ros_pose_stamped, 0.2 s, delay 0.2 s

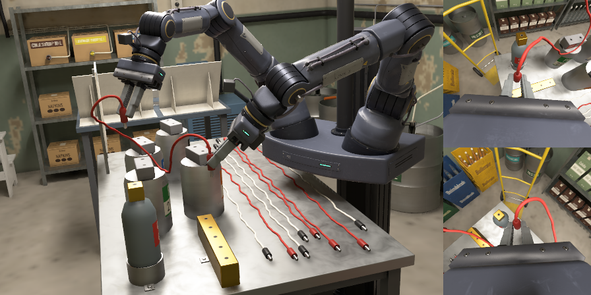R 729 -128 1190, 58 6 -81, 30 -94 14, 16. L 672 104 1098, 44 -56 -70, -79 -62 0, 15. Base. Camera 1349 828 1447, -66 -68 -31, -70 71 -7
right_pose: {position: {x: 0.7287, y: -0.1279, z: 1.1901}, orientation: {x: 0.937, y: 0.167, z: 0.306, w: 0.021}}
right_gripper: {position: 0.0155}
left_pose: {position: {x: 0.6718, y: 0.1037, z: 1.0982}, orientation: {x: 0.830, y: -0.404, z: 0.346, w: 0.169}}
left_gripper: {position: 0.0154}
base: {forward: 0.0000, left: 0.0000, turn_left: 0.000}

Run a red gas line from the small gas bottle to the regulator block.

right_pose: {position: {x: 0.7273, y: -0.1286, z: 1.1911}, orientation: {x: 0.937, y: 0.167, z: 0.307, w: 0.021}}
right_gripper: {position: 0.0003}
left_pose: {position: {x: 0.6705, y: 0.1031, z: 1.0991}, orientation: {x: 0.830, y: -0.403, z: 0.346, w: 0.169}}
left_gripper: {position: 0.0004}
base: {forward: 0.0095, left: 0.0007, turn_left: 0.015}
